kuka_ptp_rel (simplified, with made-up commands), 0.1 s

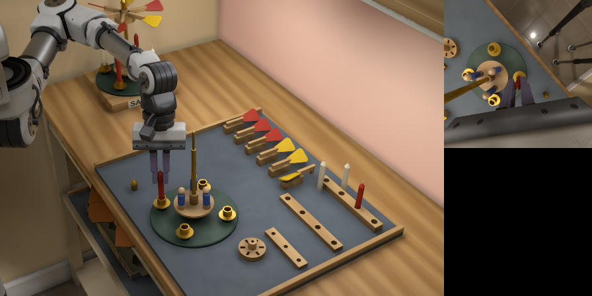R joints -58 98 84 140 -109 -76 38, 510 -121 111, -13 -22 -97, -87 49 0, 12. Torso joints 661. Base. Camera 69 -1061 973, 43 67 -60, 85 -52 2

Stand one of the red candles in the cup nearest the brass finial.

PTP_REL {A1 0.04, A2 -0.18, A3 0.47, A4 0.05, A5 0.48, A6 0.17, A7 -0.03}
GRIP(0.0)
